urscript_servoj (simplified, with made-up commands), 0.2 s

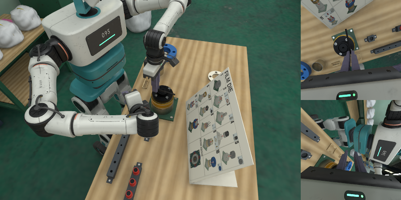R joints 93 38 -94 74 -30 111 -14, 369 -150 232, -75 43 -50, -44 25 87, 26. L joints 110 13 -98 95 -71 85 -91, 410 -3 176, 0 0 -100, 15 -99 0, 5. Torso joints 387. Base. Camera 734 -472 824, -37 49 -79, 82 58 -3
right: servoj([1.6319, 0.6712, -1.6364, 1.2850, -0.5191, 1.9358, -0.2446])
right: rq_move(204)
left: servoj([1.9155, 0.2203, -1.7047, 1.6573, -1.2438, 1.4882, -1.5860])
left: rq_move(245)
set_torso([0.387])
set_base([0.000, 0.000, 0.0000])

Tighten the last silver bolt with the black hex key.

right: servoj([1.6319, 0.6701, -1.6365, 1.2839, -0.5192, 1.9359, -0.2444])
left: servoj([1.9408, 0.2443, -1.6762, 1.6418, -1.2172, 1.5326, -1.6367])
left: rq_move(255)
set_base([0.000, 0.000, 0.0004])
